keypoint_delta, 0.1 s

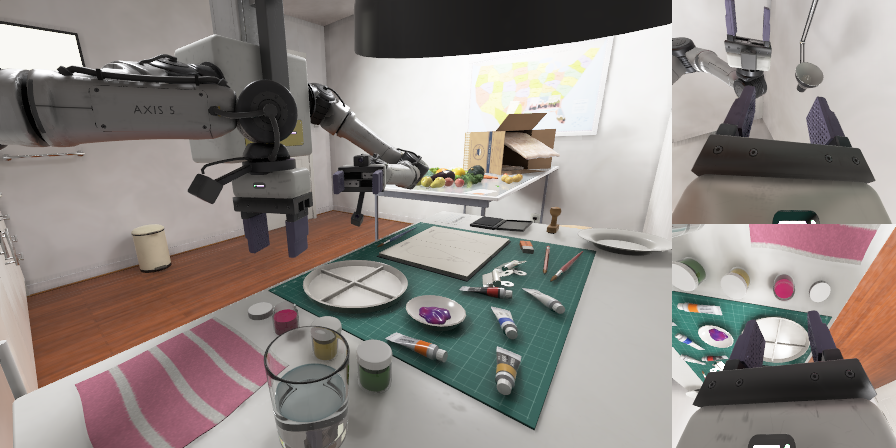R -89 139 411, 0 100 0, -92 0 38, 54. L 35 85 586, -25 1 -97, 97 0 -25, 65. Base. Camera 1042, -1 27 96, 100 5 0

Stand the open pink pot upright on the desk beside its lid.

done
